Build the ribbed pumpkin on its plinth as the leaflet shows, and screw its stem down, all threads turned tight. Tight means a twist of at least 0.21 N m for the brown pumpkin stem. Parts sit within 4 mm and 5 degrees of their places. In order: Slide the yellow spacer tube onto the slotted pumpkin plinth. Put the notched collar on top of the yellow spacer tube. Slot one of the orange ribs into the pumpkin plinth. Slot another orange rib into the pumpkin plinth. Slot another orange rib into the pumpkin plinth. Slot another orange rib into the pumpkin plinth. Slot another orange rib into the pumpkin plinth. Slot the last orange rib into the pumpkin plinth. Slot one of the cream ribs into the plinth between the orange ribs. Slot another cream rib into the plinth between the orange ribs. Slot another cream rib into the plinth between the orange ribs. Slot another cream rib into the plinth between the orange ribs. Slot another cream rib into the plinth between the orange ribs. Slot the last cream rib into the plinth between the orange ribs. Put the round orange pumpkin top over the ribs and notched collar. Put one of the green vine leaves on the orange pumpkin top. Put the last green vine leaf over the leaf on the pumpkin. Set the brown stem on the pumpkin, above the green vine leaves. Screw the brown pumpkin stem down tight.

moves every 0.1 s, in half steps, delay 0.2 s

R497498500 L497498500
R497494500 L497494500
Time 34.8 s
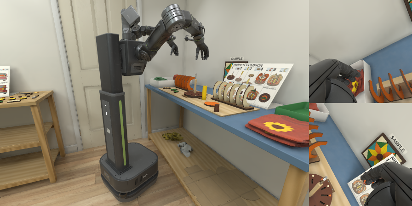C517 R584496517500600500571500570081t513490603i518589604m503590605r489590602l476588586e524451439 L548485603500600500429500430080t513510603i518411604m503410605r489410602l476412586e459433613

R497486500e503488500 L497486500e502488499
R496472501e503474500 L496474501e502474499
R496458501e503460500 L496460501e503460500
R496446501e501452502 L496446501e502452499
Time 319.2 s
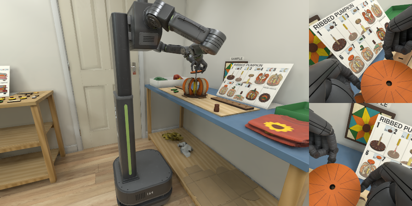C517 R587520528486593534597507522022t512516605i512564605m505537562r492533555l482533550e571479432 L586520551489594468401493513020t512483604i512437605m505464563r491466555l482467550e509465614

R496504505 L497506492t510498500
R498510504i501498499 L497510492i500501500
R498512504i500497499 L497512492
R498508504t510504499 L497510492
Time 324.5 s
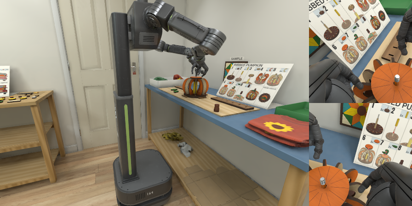C517 R587526523476590536597520515022t512515604i512563605m505537562r492533555l482533550e569479427 L588525555474591469404479519022t513485605i513436606m505464563r491466555l482467550e513465611

R533474421487492490500 L439532558512534486500
R541468403485490487500 L421556574514544482500
R546466393482488486500e484440424 L411566584515548481500
R548464389482488486500e478436423 L411570587514550479500
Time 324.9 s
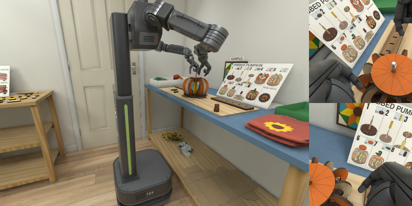C517 R591524514478592531597518518022t512515604i512563605m505537562r492533555l482533550e568475421 L582526560475594475406483529022t513485605i513436606m505464563r491466555l482467550e508464615

R549462386482488486500 L409572588513550477500
R549464386483488485500 L409572588510550477500
R550464385483488485500 L409570588509550475500
R550464385482486483500 L412568586506548475500
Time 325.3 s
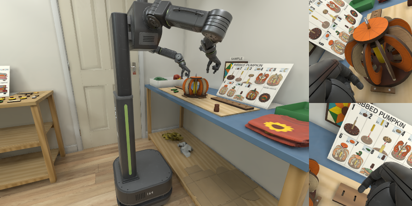C517 R599518495484597520597512523022t512515604i512563605m505537562r492533555l482533550e564464407 L567539576483598490417491555022t513485605i513436606m505464563r491466555l482467550e492467621

R549464386482488483500 L417564582504546476500
R545466392483488485500 L435552566504538482500
R542468401486490485500 L453536547502526486500
R533476421489492489500 L474520522501514492500
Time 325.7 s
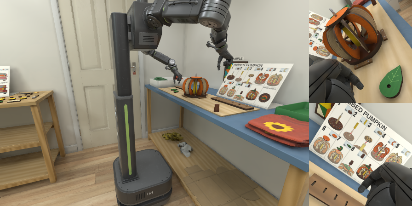C517 R608511474492599508595505530022t512515604i512563605m505537562r492533555l482533550e556455395 L553551592496600496435500576022t513485605i513436606m505464563r491466555l482467550e478470623

R523484444493494491500 L487508510
R511492471
R503496488
hold
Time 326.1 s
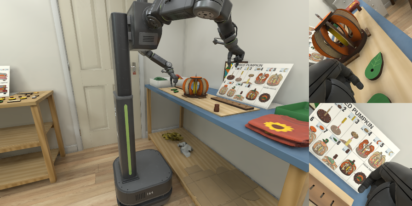C517 R615507459499600501594500535022t512515604i512563605m505537562r492533555l482533550e549450390 L547556598502600497445503583022t513485605i513436606m505464563r491466555l482467550e474472623

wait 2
Lt500501500i500499500
Lt500506501i501493501m500499509
Lt500515501i502486501m499491527
Lt500522499i505481500m499467540
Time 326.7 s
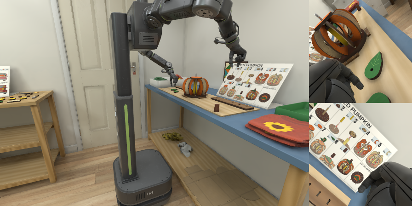C517 R616507457500600500593500536022t512515604i512563605m505537562r492533555l482533550e548449389 L547556598502600497445503583022t513485605i513436606m505464563r491466555l482467550e474472623

Lt500520498i505482498m500450533
Li505488497m501460516
Lm501476502
Lm501490499
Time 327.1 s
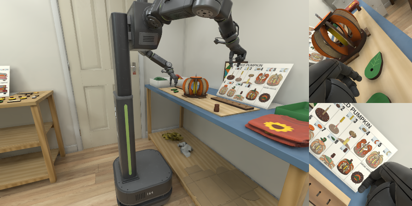C517 R616507457500600500593500536022t512515604i512563605m505537562r492533555l482533550e548449389 L547556598502600497445503583065t512505605i517417606m504437603r491466555l482467550e474472623

hold
hold
hold
hold
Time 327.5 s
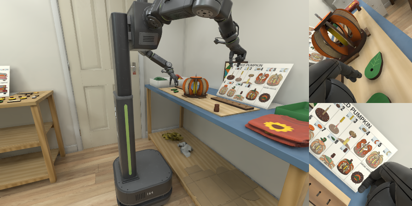C517 R616507457500600500593500536022t512515604i512563605m505537562r492533555l482533550e548449389 L547556598502600497445503583080t512510603i520414605m505412605r491466555l482467550e474472623

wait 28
L499500498t500493501i500501500m500503500
L499502498500502500500t500491501i500507500m500509500
L499506498t500492501i500509500m500512500
L500506500t500494500m500511500
L500506500t500495500i501501499m500505500e510498500
L499506498t500498500i500498499m500501500e510498500
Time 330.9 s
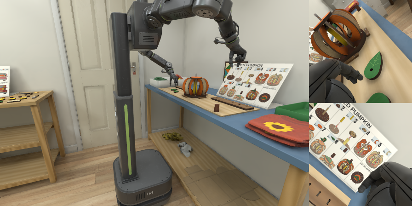C517 R616507457500600500593500536022t512515604i512563605m505537562r492533555l482533550e548449389 L547556598502600497446503584069t513502604i519421606m505419605r491466555l482467550e475472622

L499506498t500493501i500502500m500503500r500500499e507500499
L499506498t500498500i500502500m500501500r501500500e503504498
L497506500t500495500i500503500m500502500
L497508500t500490500i500505501m500505500r500499498l501500498
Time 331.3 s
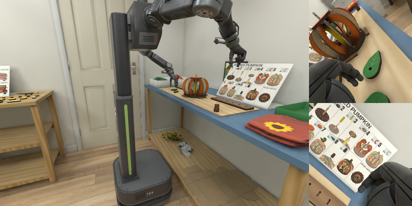C517 R616507457500600500593500536022t512515604i512563605m505537562r492533555l482533550e548449389 L547558598502600497446503584062t513498605i520423605m505424605r491466555l482467550e476472622

L500516500t500501500i501500500m500499500r499500500l500501500
L500526500t500504500i500499500
L499534498m500497500l500500501
L497536500t500498500i500502500m500504500r500500501
